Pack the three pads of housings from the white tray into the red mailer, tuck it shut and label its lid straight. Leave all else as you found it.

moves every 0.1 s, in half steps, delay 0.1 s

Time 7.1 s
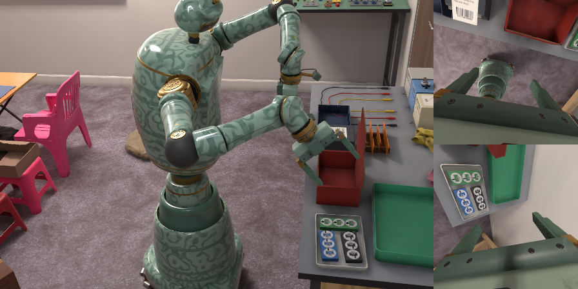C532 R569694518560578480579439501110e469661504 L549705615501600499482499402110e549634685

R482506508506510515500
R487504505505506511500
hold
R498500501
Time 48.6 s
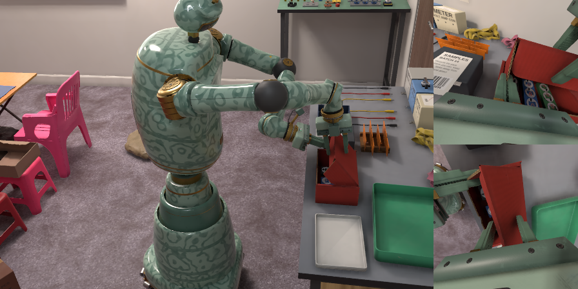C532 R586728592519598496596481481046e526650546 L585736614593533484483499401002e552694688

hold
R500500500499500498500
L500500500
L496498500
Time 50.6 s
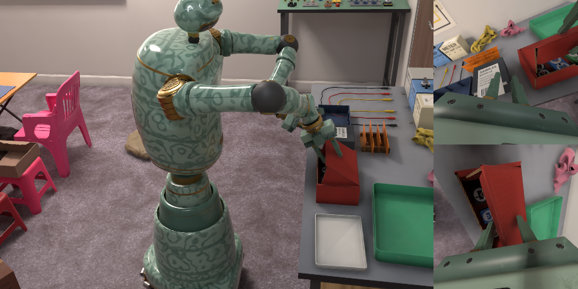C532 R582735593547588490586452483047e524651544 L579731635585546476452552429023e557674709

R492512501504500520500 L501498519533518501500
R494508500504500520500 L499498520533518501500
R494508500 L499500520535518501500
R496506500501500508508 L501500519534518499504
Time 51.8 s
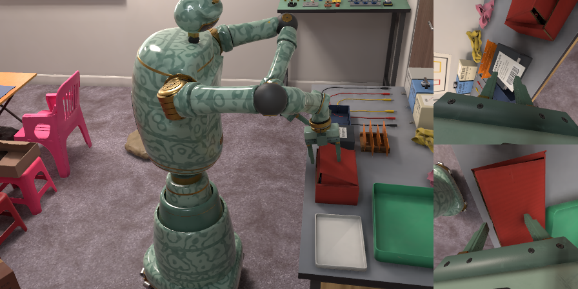C532 R577738594514599497597486481076e526653545 L579731648576563484437577503034e556657714

R490524502504500520500
R492528501503500518500 L501498502504502500500
R494522500
hold
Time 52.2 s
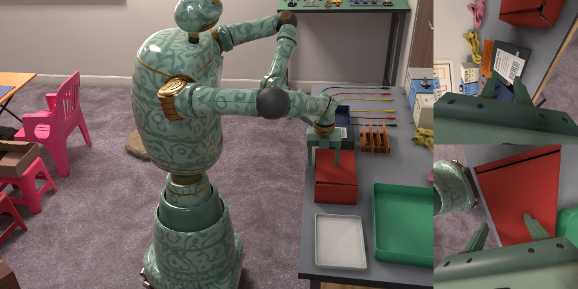C532 R576742595501600500598499480076e528657547 L579730649575565486436576512034e556656714

hold
hold
hold
hold
R495474489502500504494
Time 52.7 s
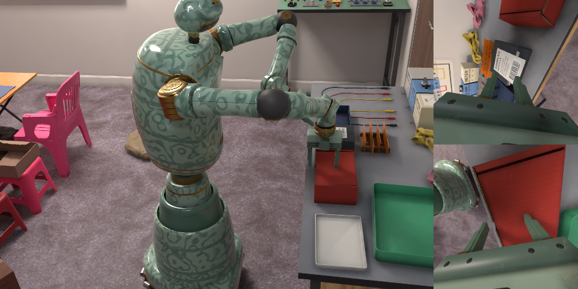C532 R575742595501600500598499480076e527657547 L579730649575565486436576512034e556656714

R495446472503500503475 L497504499
R493436442506502500500 L493520499e503530503
R489446420508500499481 L493538499501502497500e504556505
R489454405511500500500 L506542498e503552503
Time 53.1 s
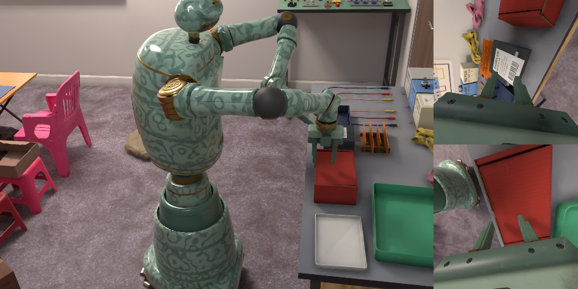C532 R575732586501600503598499480037e520652537 L579733649575565486436576512034e556661715

R490460402511500500481 L517534495
R488466399511500500500 L524528495
R487472401508500499487e444500448 L522518495500500500489e499522503
R489480411506500500500e454498461 L514496498
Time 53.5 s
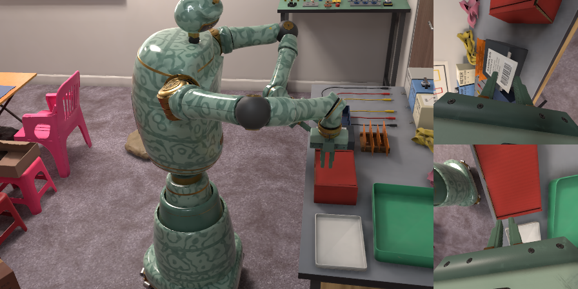C532 R573724565502599510598500480000e508652523 L582741648576564486437577512030e557667714

R493484430506500500500 L513472499
R497492456 L506478500
hold
hold
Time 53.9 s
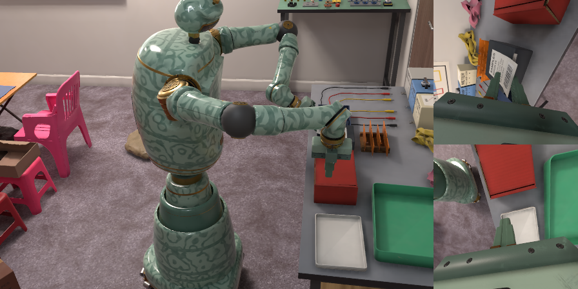C532 R572721552503599514598500480000e503652519 L584738648575564486437577512023e557665716

L498498501500500500476
hold
hold
hold
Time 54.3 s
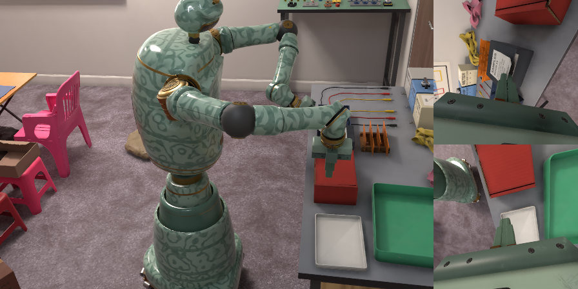C532 R572721552503599514598500480000e503652519 L584737648575564486437577512000e557665716

hold
hold
hold
L496482502
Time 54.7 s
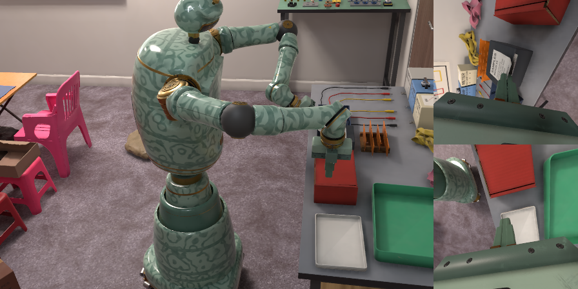C532 R572721552503599513598500480000e503652519 L584737648575564486437577512000e557665716

L493462503499500503500
L492446501500500504500
L497438499500502506500
L505434487502508506500
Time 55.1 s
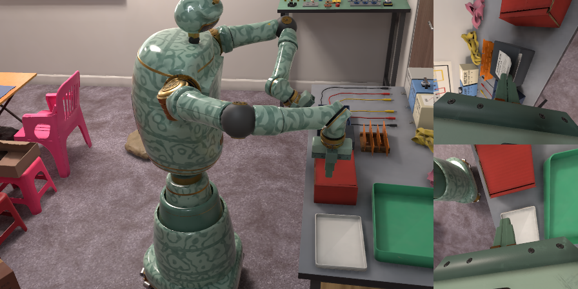C532 R572721552503599513598500480000e503652519 L583729648574566486436575513000e555658718

L510438476502516506500
L506458463502526504500e492470508
L503478455501534502500e495486504
L502488452500538500500e498496510
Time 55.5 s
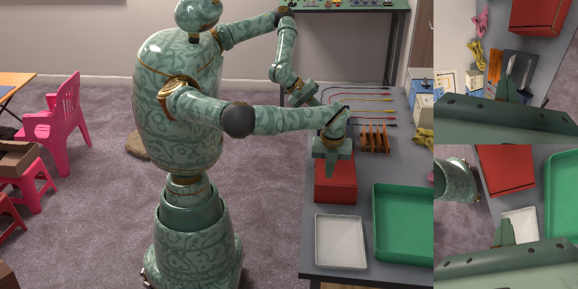C532 R572721552503599513598500480000e503652519 L584719642569568476436573523000e554652720

L502488452500540500500e498500510
L501488450500540500500e499498507
L499490451500540500500e499496498
L499490451500540500500
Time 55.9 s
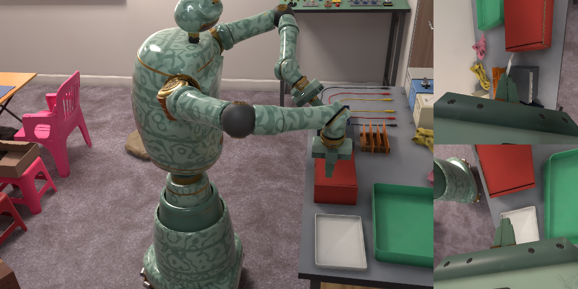C532 R572721552503599513598500480000e503652519 L585717632560569459444573540000e554651721

L500488452500538500500
L500488452500538500500
L498492453501540502500
L498496453501540502500
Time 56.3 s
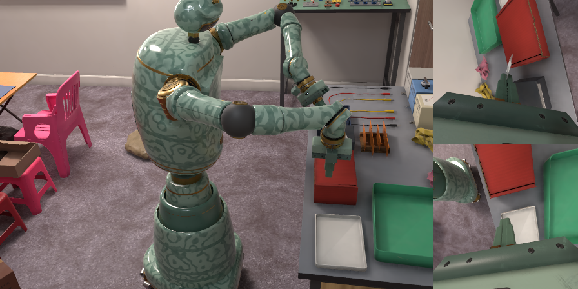C532 R572721552503599513598500480000e503652519 L585715622546569444458572555000e554648718

L499496451500538500500
L501498450500538500500
L501498450500538500500e504492457
L503498449500538500500e512530467
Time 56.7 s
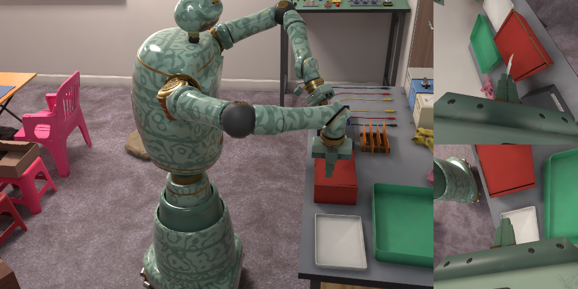C532 R572721552503599513598500480000e503652519 L585714611528570434474571565000e554644709

L501502450500540500500e518568482
L499502451500540500500
L497502451500540500500
L497500451500540500500
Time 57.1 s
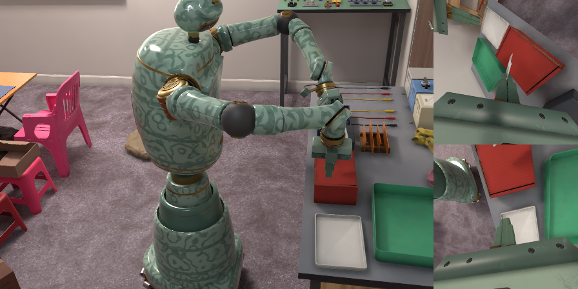C532 R572721552503599513598500480000e503652519 L586715601508571430492571570000e558660703

L497500451500538500500
L498500458500534500500
L497500467498528501500
L499500481498516501500
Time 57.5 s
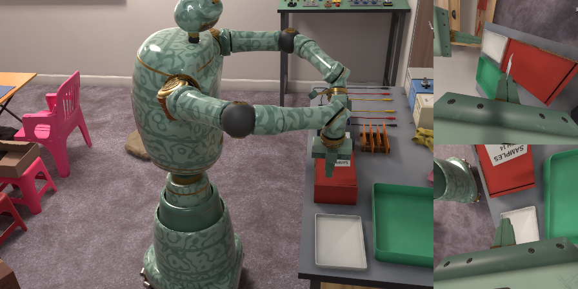C532 R572721552503599513598500480000e503652519 L586715591489571430511571570000e557670691

hold
hold
hold
L498520501
